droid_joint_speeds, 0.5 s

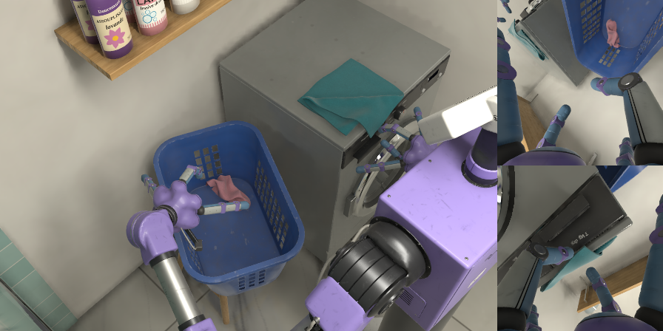R joints -49 29 120 -95 -16 121, 426 -342 843, 97 5 -24, 23 12 97, 39, tips 0 -30 179, 146 0 157, 0 29 179, -146 0 157. L joints 4 46 108 111 -80 -26, 581 269 999, 41 -71 -57, -29 49 -82, 59, tips 0 39 179, 144 0 160, 0 -39 179, -144 0 160. Camera -157 644 2226, 47 -35 -81, -65 -76 -5

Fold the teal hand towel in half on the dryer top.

[0.08, -0.08, -0.03, 0.09, 0.09, -0.18, 0.76, 0.000, -0.008, 0.000, 0.000, 0.000, 0.000, 0.000, 0.008, 0.000, 0.000, 0.000, 0.000, 0.00, 0.00, 0.00, 0.00, 0.00, 0.00, 0.70, 0.000, 0.000, 0.000, 0.000, 0.000, 0.000, 0.000, 0.000, 0.000, 0.000, 0.000, 0.000]
